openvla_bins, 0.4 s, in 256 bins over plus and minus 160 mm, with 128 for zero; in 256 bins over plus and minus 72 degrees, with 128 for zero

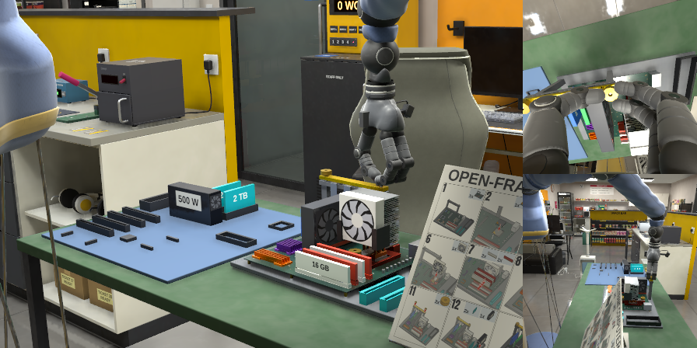R 250 16 1688, 4 97 24, 49 19 -85, 12, tips 0 -19 158, 15 15 160, -15 15 160. Base. Camera 577, -4 -97 -24

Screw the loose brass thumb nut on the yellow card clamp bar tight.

128 128 128 131 201 145 0 128 123 132 128 132 131 128 132 131 128 128 128
